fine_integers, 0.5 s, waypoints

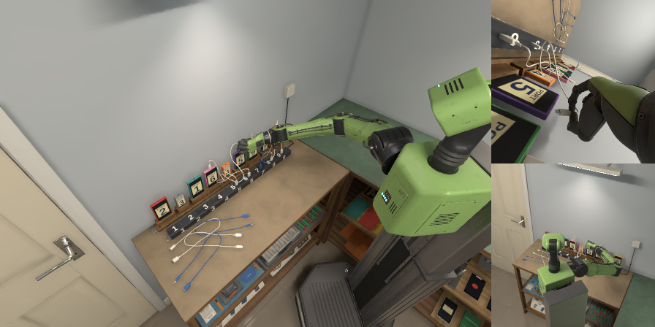R 550 -552 204, 84 -51 -19, 52 85 2, 0, tips 17 38 107, 24 50 108, 7 44 66, -10 42 59. Base. Camera 572 401 1041, -4 -70 -72, -100 9 -3
54984,-55219,20388,4987,17060,-3797,0,1656,3818,10666,2409,5015,10767,656,4396,6611,-993,4179,5870,0,0,0

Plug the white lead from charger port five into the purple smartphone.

54952,-55335,19463,4910,16925,-3967,0,1865,4981,10001,2156,4038,10100,656,4446,6438,-993,4278,5663,2,1,0
